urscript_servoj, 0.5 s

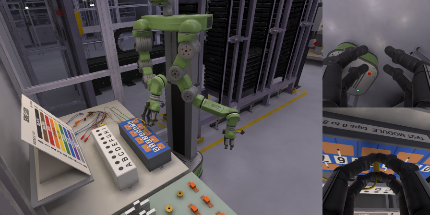R joints -55 -2 56 62 23 -126 7, 443 154 960, 43 -4 -90, 9 100 0, 0, tips 18 -5 147, 18 6 147, -18 8 147, -18 -8 147. L joints 104 -27 44 59 153 91 -103, 10 487 667, 0 0 -100, 89 46 0, 26, tips 18 21 147, 18 -21 147, -18 -21 147, -18 21 147. Torso joints 740. Base. Camera 1078 839 1586, -65 -58 -49, -64 76 -6
servoj([-0.9533, -0.0423, 0.9802, 1.0795, 0.3937, -2.2031, 0.1261]) # right
rq_move(255) # right
set_thumb([0.018, -0.005, 0.147]) # right
set_index([0.018, 0.006, 0.147]) # right
set_middle([-0.018, 0.008, 0.147]) # right
set_ring([-0.018, -0.008, 0.147]) # right
servoj([1.8091, -0.4687, 0.7722, 1.0267, 2.6734, 1.5815, -1.7941]) # left
rq_move(202) # left
set_thumb([0.018, 0.021, 0.147]) # left
set_index([0.018, -0.021, 0.147]) # left
set_middle([-0.018, -0.021, 0.147]) # left
set_ring([-0.018, 0.021, 0.147]) # left
set_torso([0.740])
set_base([0.000, 0.000, 0.0000])

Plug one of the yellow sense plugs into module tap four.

servoj([-0.9529, -0.0395, 0.9637, 1.0741, 0.3821, -2.1797, 0.1176]) # right
set_thumb([0.018, 0.005, 0.142]) # right
set_index([0.018, -0.009, 0.140]) # right
set_middle([-0.018, -0.007, 0.141]) # right
set_ring([-0.018, 0.008, 0.140]) # right
servoj([1.8067, -0.4667, 0.7714, 1.0251, 2.6725, 1.5817, -1.7916]) # left
rq_move(203) # left
set_base([0.000, 0.000, 0.0003])
